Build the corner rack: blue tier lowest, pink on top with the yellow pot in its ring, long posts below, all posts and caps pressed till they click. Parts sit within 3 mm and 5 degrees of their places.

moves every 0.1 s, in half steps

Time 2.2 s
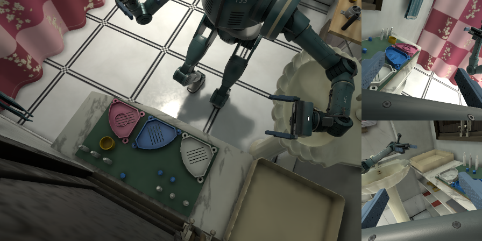C570 R473650411562507422422501438110e458715476 L577662315402507517516483597110e666677369

hold
R500496500 L500496500
R500484500e500484500 L500484500e500484500
R500470500e501468502 L500470500e500468500
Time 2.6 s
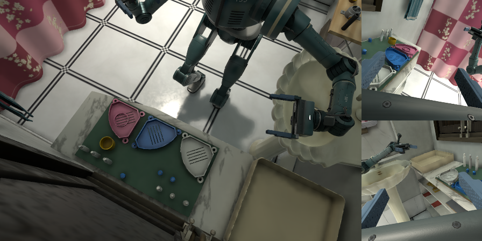C570 R473647411562507422422501438110e458714475 L577659315402507517516483597110e666675369

R500458500e500458500 L500458500e500458500
R500450500e493452497 L500450500e499454498
R500450500e493452497 L500450500e499456498
R500456500e497458499 L500458500e500460500
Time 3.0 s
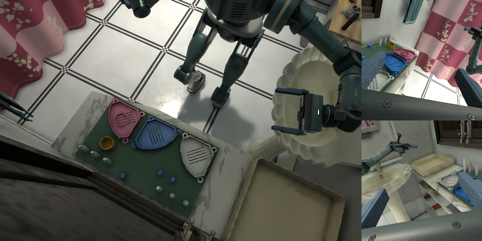C570 R473637411562507422422501438110e457703475 L577648315402507517516483597110e666666369

R500462500e501462502 L500462500e500460500
R500460500e501460502 L500460500e500460500
R500460500e502460499 L500460500e500460500
R500460500e502460499 L500458500e500458500
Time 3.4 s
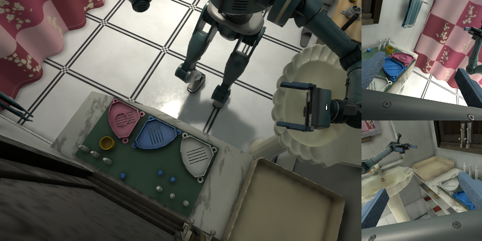C570 R473628411562507422422501438110e457695475 L577640315402507517516483597110e666657369

R500460500e503460501 L500460500e500458500
R500466500e507464503 L500466500e501460502
R500476500e509474504 L500478500e501470502
L500490500
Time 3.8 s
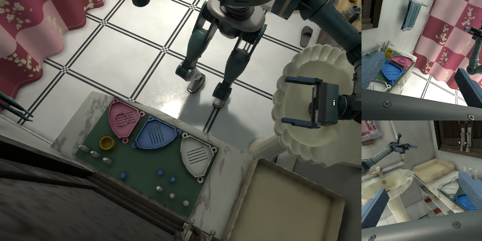C570 R473621411562507422422501438110e458687476 L577633315402507517516483597110e666649369

hold
hold
L500498500
hold
B501500500
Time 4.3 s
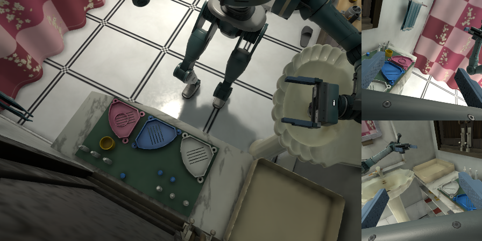C570 R473622411562507422422501438110e458687476 L577633315402507517516483597110e666648369

B508499503
B520498506
B534497510
B546497514
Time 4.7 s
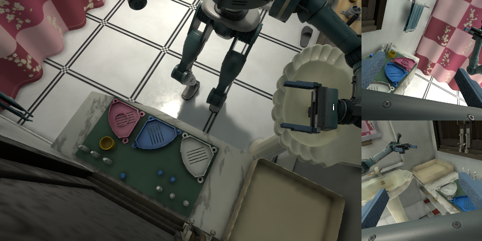C570 R469621404563507423423501437110e453687468 L575633309401507516514483598110e662648365

B555496517
B560496518
B561495519
B558496518
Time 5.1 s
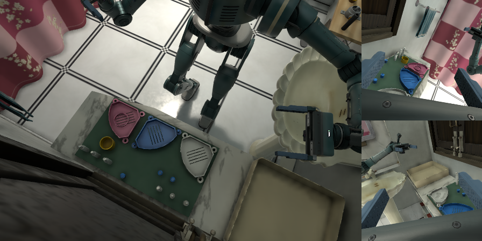C570 R458622381567507426426501433110e437687441 L568633292401507511510483598110e652648350

B555496517
B546496515
B535497511
R502498505 B523498507
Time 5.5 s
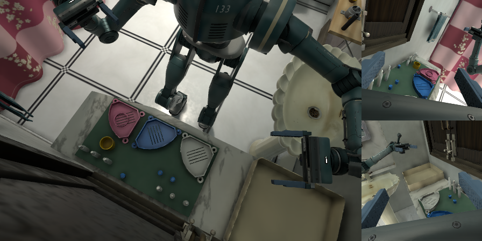C570 R447622356571507430429501429110e425687419 L562633272400507506505483598110e644648337

B510499503
hold
hold
hold
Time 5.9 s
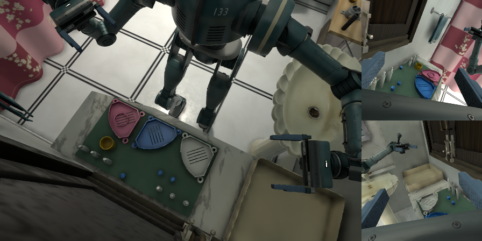C570 R447621354571507430430501429110e424687416 L562633271400507505504483599110e643648336

hold
hold
hold
L480510500498490490460
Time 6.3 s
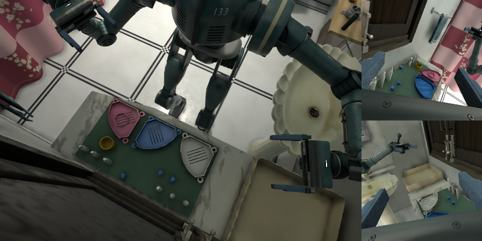C570 R446622354571507430430501429110e424687416 L562633271400507505504483599110e643648336

L458522499497482479460
L437538497498478475460
L430552489498476475460
L424564486499476474460
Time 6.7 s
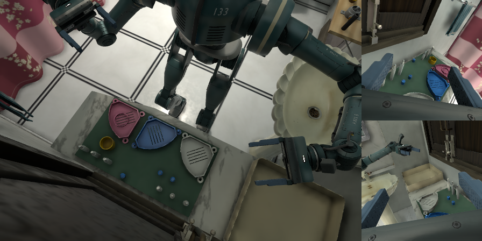C570 R446622354571507430430501429110e424687416 L552640270403521492489485598087e645642336

L423566484501476473460
L420564483504476474467
L418566484504474474500
L420564483504474474500
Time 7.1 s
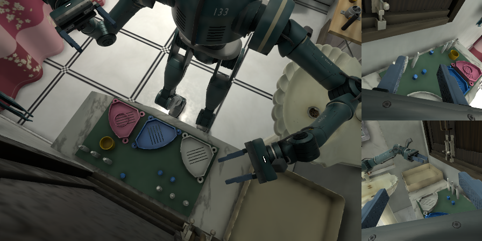C570 R446622354571507430430501429110e424687416 L535653267411540476470488595051e637648328

L418564484506474473500
L421564485508476473500
L421564485508476474500
L422564486509474476500
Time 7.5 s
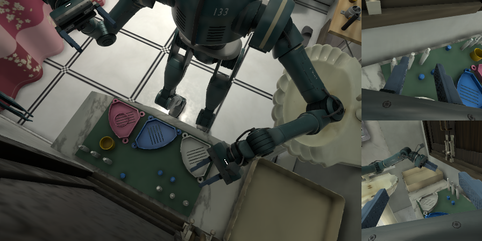C570 R446622354571507430430501429110e424687416 L515669264429560463449492586040e620657316

L424562486509474476500
L426558487511476475500
L429558488514476476500
L440550487514476478500
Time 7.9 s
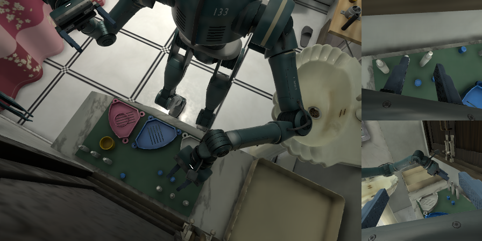C570 R446622354571507430430501429110e424687416 L498683261448574458434496575040e596662307

L450544487514476478500
L459536487513478481500
L467528490513482485500
L481516495508488492500
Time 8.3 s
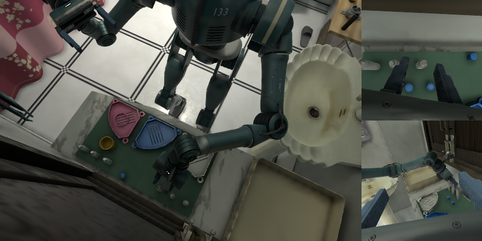C570 R446622354571507430430501429110e424687416 L488691259467585459422499563040e577661305

L493504499501496497500
hold
hold
L501524502
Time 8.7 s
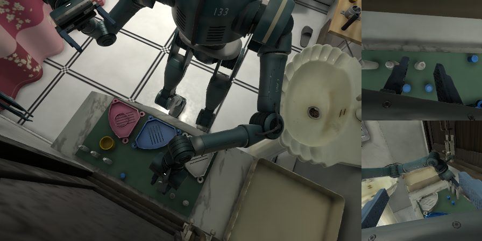C570 R446622354571507430430501429110e424687416 L487691259468586459421500561040e575660305

L502546504
L499556498
L495554493500502500500
L492550491
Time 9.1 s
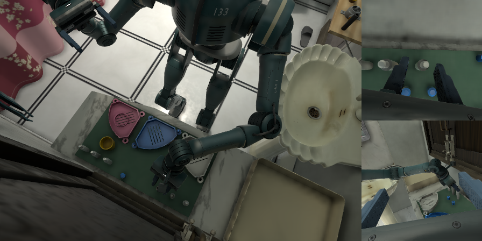C570 R446622354571507430430501429110e424687416 L487701259468586459421500561040e575665307

L491544491
L492532492
L495522493
L498512496
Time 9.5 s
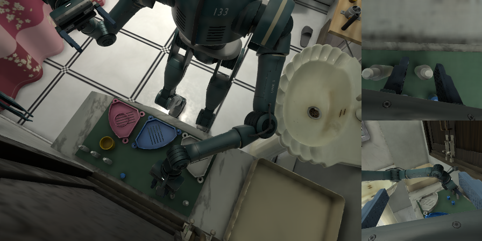C570 R446622354571507430430501429110e424687416 L486710257468586459422500562040e573667308

hold
hold
L500500500501500502460
hold
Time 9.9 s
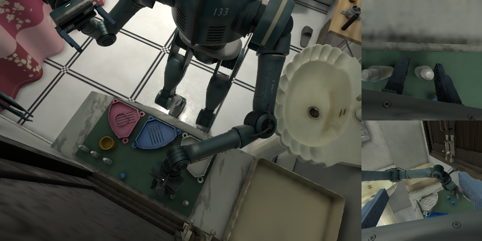C570 R446622354571507430430501429110e424687416 L486710257468586459422500562039e573667308

hold
hold
hold
hold
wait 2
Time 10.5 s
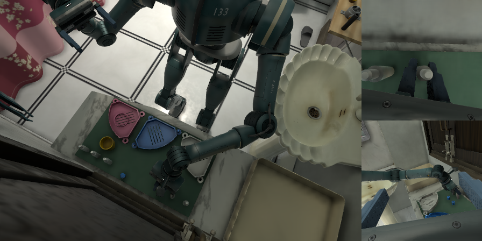C570 R446622354571507430430501429110e424687416 L486710257467586460422499562017e573667309

L500476500
L498452505
L492448532500506500500
L488460562499512498500
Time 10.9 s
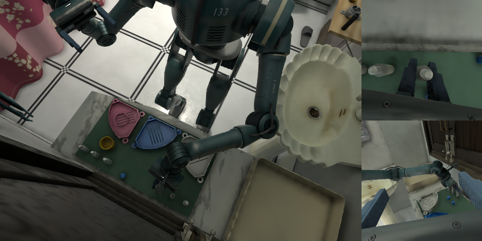C570 R446622354571507430430501429110e424687416 L485703260467585460423499563017e574665307

L483476586501514497500
L480490603502512499500
L480498607500510500500
L480500607500508500500
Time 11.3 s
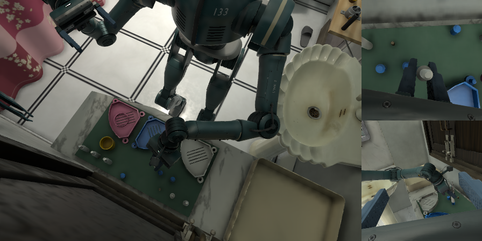C570 R446622354571507430430501429110e424687416 L481699280464585463429500570017e575667308

L479502610502508499500
L480502609502510499500
L480506609500510500500e475526518
L479506610500512500500e469528520
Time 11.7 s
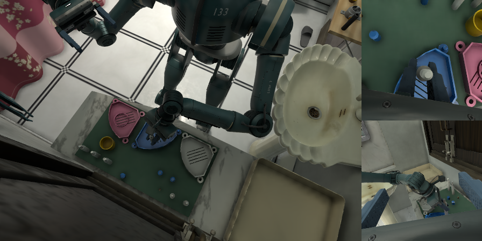C570 R446622354571507430430501429110e424687416 L477699305461586466434500575017e571672311

L480508607500514500500
L480510603500516500500
L481512587502516499500
L486510563502514499500
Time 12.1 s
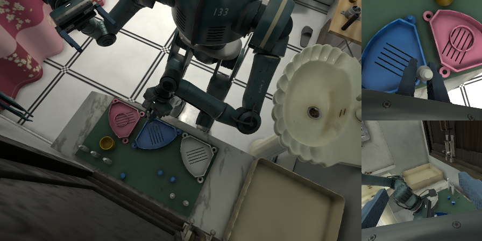C570 R446622354571507430430501429110e424687416 L473701327458586471442500582017e563676316

L493506534
hold
hold
hold
L502504499
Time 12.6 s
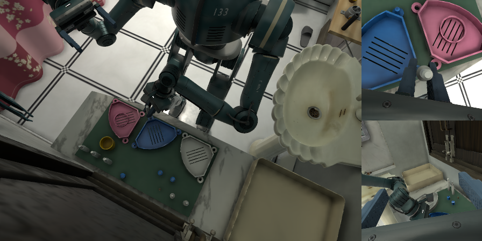C570 R446622354571507430430501429110e424687416 L472702331457586472445499584017e562677317

L503510501501500502500
L503514501
L502514499
L500514500
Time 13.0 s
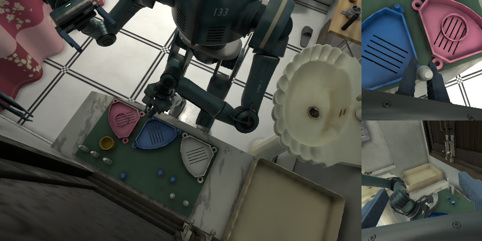C570 R446622354571507430430501429110e424687416 L473705331456585473445498584017e564678317

L498514501
hold
L500502500
hold
hold
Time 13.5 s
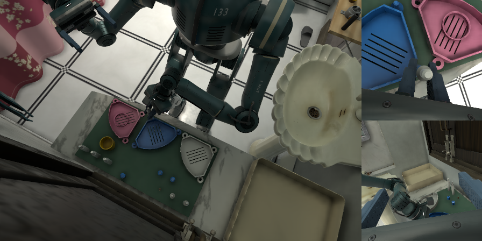C570 R446622354571507430430501429110e424687416 L473706331456586473445498584017e564679317

L500508500
L500516500
L502518499
L502520499
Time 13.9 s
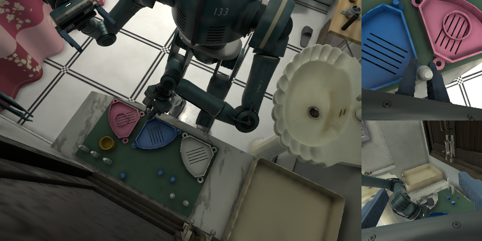C570 R447621354571507430430501429110e424687416 L472708331455585472445498584017e565679318

L502526499
L502530499
L502530499
hold
hold
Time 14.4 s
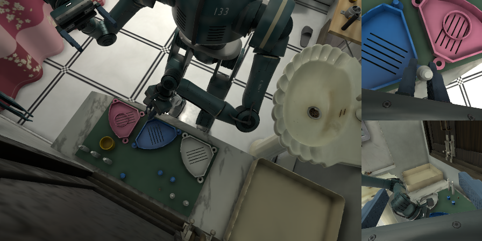C570 R447621354571507430430501429110e424687416 L473708331455585472445499584017e565680318

L499516498
L499504498
L499500498
L500500500500500500515
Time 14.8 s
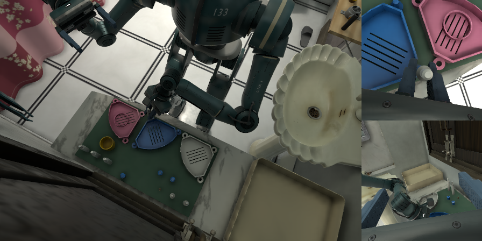C570 R446622354571507430430501429110e424687416 L472708331456585472445499584017e564679318

hold
hold
hold
L497496499500498500500
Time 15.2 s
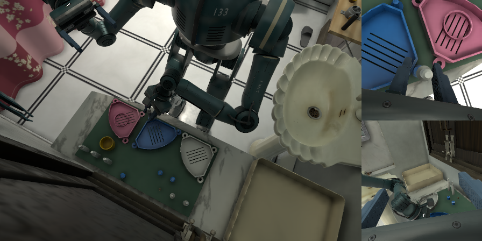C570 R446621354571507430430501429110e424687416 L472708331456585472445499584032e564679318

L484484489500490500500
L472468475500480500509e460474494
L472458456500472500500e459450477
L483458437498470501500e473446473
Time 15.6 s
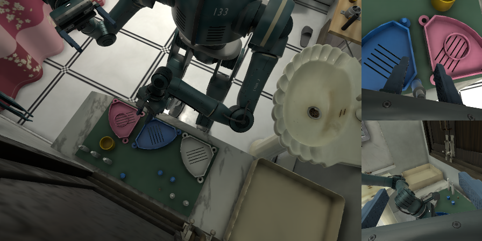C570 R446622354571507430430501429110e424687416 L467701324461585465432499574041e557674316

L511472421498478501500
L539486411500486500500
L555498406500490500500
L558502409498494501500
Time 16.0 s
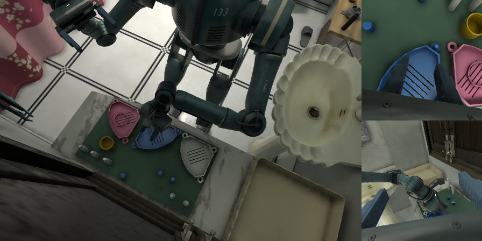C570 R446622354571507430430501429110e424687416 L476698305465585461425499566041e565668310

L560504412498496501500
L562502412500496500500
L561504410500494500500
L559504411500494500500
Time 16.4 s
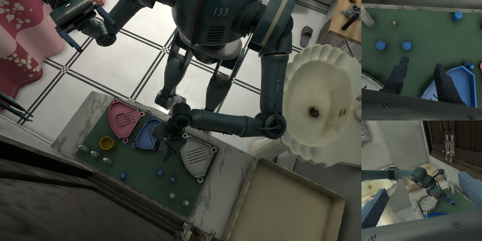C570 R446622354571507430430501429110e424687416 L489699285466585460422499563041e580666308

L561504410500494500500
L557502411500494500500
L548502407500492500500
L533500407498492501500
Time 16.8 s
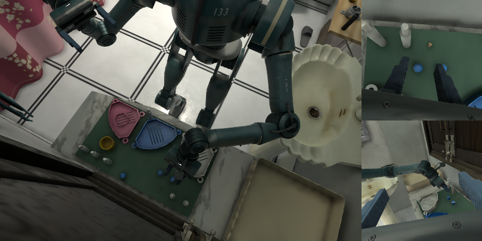C570 R446622354571507430430501429110e424687416 L500700265469585458419499559041e589663307

L515498419498490501500
L499496439500490500500
L493496468500494500500
hold
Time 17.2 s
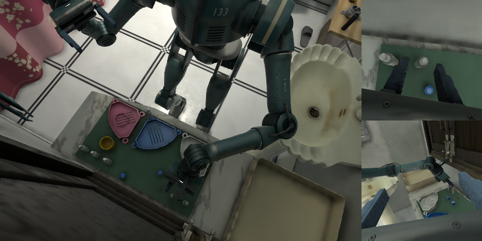C570 R446622354571507430430501429110e424687416 L500699254471585456416499555041e586661306

hold
hold
hold
hold
L496520495
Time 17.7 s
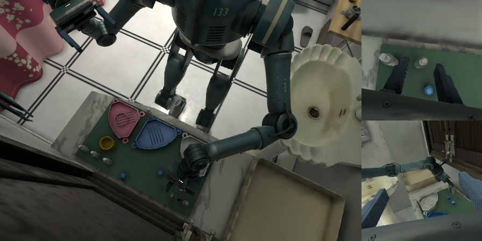C570 R446622354571507430430501429110e424687416 L500700254471585456416499555041e586661306

L493536488
L490542487
L493538488497498499500
L494530492
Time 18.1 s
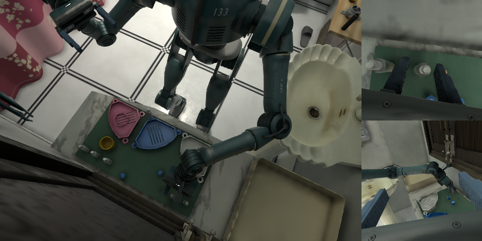C570 R446622354571507430430501429110e424687416 L498707251471585456416500554041e583664307

L497522493500500500500
L499512498
hold
hold
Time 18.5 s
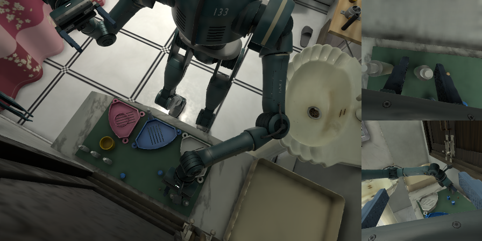C570 R446622354571507430430501429110e424687416 L498710251471585456416500554041e582665307

L500500500500500500460
hold
hold
hold
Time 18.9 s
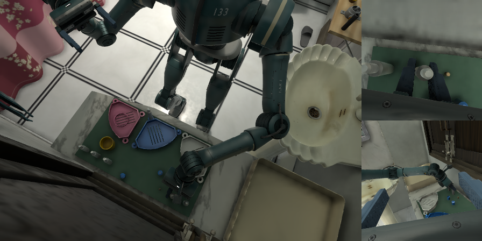C570 R446622354571507430430501429110e424687416 L498710251471585456416500554017e582665307

hold
hold
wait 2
L500478500
L497456503
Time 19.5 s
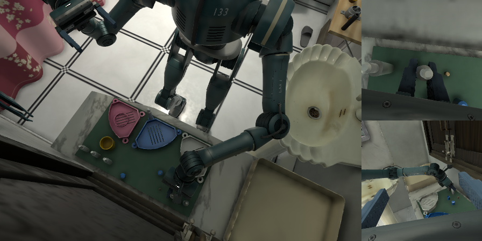C570 R446622354571507430430501429110e424687416 L498710251471585456416500554016e582664307

L487448519
L474456540
L459470562
L450484575500498500500
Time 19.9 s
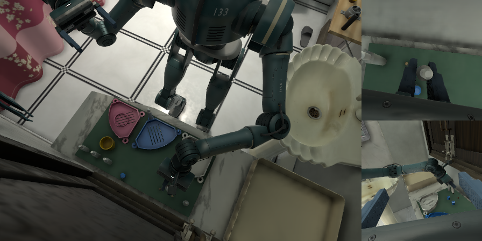C570 R446622354571507430430501429110e424687416 L492699259471585455416500554016e580662306

L446498581
L442504582502498499500
L441506580
L441506580500498500500
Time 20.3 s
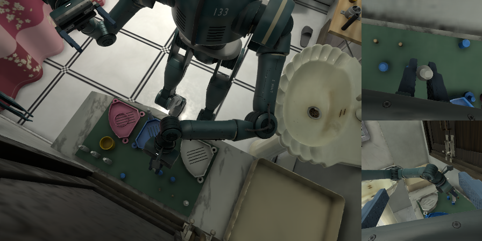C570 R446622354571507430430501429110e424687416 L480699277472585456415500553016e570664307

L444508581
L444508581
L444508581
L445508579503498501500e442496517
